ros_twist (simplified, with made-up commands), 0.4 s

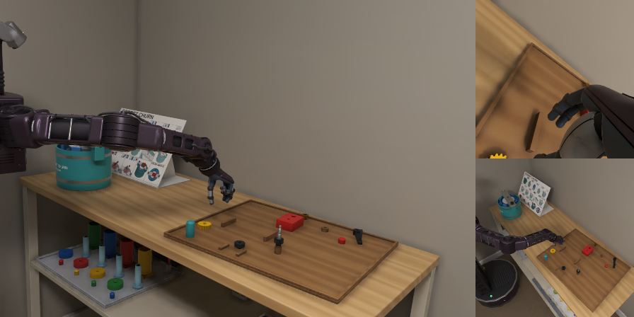R 586 -400 97, 0 0 -100, 100 -3 0, 41, tips 12 13 105, 20 67 105, 5 67 105, -8 34 55, -18 33 50. Base. Camera -293 -1445 547, 65 72 -22, 75 -66 7

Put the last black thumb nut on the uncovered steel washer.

twist: {linear: {x: -0.078, y: -0.264, z: -0.061}, angular: {x: -0.01, y: 0.00, z: -0.14}}
gripper: {position: 0.042}
thumb: {thumb_x: 0.000, thumb_y: 0.000, thumb_z: 0.000}
index: {index_x: 0.000, index_y: 0.000, index_z: 0.000}
middle: {middle_x: 0.000, middle_y: 0.000, middle_z: 0.000}
ring: {ring_x: 0.000, ring_y: 0.000, ring_z: 0.000}
little: {little_x: 0.000, little_y: 0.000, little_z: 0.000}
cmd_vel: {linear: {x: 0.000, y: 0.000}, angular: {z: 0.000}}
